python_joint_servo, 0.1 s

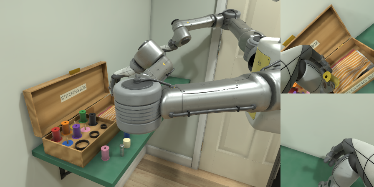R joints 89 94 -86 117 -118 57 -101, 592 -372 166, 18 8 -98, 92 -36 14, 47, tips 13 19 134, 25 82 136, 7 82 136, -12 83 132. L joints 75 49 -69 126 46 -89 83, 619 72 146, 7 4 -100, -99 14 -6, 21, tips 16 -33 134, 25 -69 136, 7 -71 135, -11 -65 132. Torso joints 621. Base. Camera 296 808 498, 29 -87 -39, -95 -32 3
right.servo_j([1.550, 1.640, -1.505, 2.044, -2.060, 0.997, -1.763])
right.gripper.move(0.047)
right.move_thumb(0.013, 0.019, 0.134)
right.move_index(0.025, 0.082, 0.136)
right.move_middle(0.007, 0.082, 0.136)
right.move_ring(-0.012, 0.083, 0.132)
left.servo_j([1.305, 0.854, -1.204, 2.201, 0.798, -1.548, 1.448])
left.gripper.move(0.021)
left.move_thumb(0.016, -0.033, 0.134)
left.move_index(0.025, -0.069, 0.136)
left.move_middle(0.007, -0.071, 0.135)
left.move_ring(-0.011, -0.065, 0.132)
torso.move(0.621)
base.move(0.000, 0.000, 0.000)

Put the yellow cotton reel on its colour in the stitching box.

right.move_thumb(0.014, 0.019, 0.134)
left.servo_j([1.279, 0.918, -1.183, 2.162, 0.807, -1.479, 1.371])
left.gripper.move(0.006)
left.move_thumb(0.016, -0.042, 0.132)
left.move_index(0.024, -0.064, 0.134)
left.move_middle(0.007, -0.067, 0.134)
